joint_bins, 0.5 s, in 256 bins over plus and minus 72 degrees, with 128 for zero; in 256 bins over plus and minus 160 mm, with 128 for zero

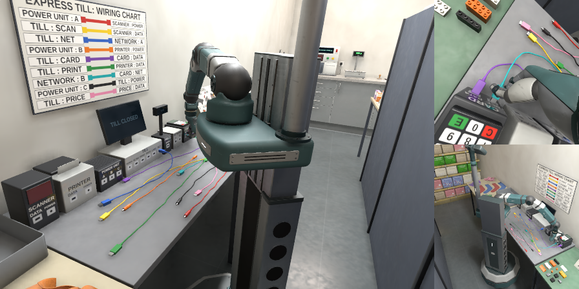R joints 88 74 59 47 141, 88 -653 843, 39 -45 -80, -52 61 -60, 0, tips 49 48 117, 21 46 119, 5 37 70. Torso joints 752. Base. Camera 291 746 1343, -24 -90 -36, -97 24 5

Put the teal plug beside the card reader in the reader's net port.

128 127 129 126 128 0 128 128 128 128 128 128 128 128 128 128 128 128 128
